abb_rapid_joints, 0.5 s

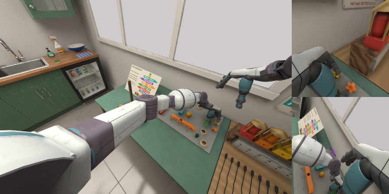R joints 77 59 -50 121 69 -81 30, 622 -213 434, 0 -1 -100, 91 42 0, 119, tips 21 -14 152, 30 130 154, 6 130 155. L joints 75 -3 -80 44 101 -45 -13, 739 -308 82, -39 -32 -86, -63 77 0, 33, tips 22 -21 153, 22 -95 154, 8 -55 93. Torso joints 547. Base. Head 22 43. Camera 133 31 752, 68 27 -68, 37 -93 0
T_ROB_R: MoveAbsJ [77.4,58.8,-50.0,121.3,69.4,-81.0,30.3], vmax, fine, tool0;
T_ROB_R: g_MoveTo 119.0;
T_ROB_R: Set_thumb [21.3,-13.6,151.9];
T_ROB_R: Set_index [29.9,129.6,153.6];
T_ROB_R: Set_middle [5.8,130.3,154.5];
T_ROB_L: MoveAbsJ [74.7,-2.6,-79.7,43.8,101.4,-45.4,-12.9], vmax, fine, tool0;
T_ROB_L: g_MoveTo 33.5;
T_ROB_L: Set_thumb [21.8,-20.9,152.9];
T_ROB_L: Set_index [21.7,-95.0,154.4];
T_ROB_L: Set_middle [8.2,-54.6,93.2];
Set_torso [547.2];
Set_base [0.0,0.0,0.0];
Set_head [22.0,42.9];

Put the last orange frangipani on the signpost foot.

T_ROB_R: Set_thumb [21.2,-13.5,151.9];
T_ROB_R: Set_index [30.0,129.5,153.6];
T_ROB_R: Set_middle [5.7,130.2,154.5];
T_ROB_L: MoveAbsJ [73.9,-2.5,-82.5,46.0,101.0,-42.5,-10.7], vmax, fine, tool0;
T_ROB_L: g_MoveTo 33.8;
T_ROB_L: Set_thumb [21.8,-21.0,152.9];
T_ROB_L: Set_index [21.7,-94.9,154.3];
T_ROB_L: Set_middle [8.2,-54.6,93.3];
Set_base [0.1,0.1,0.0];
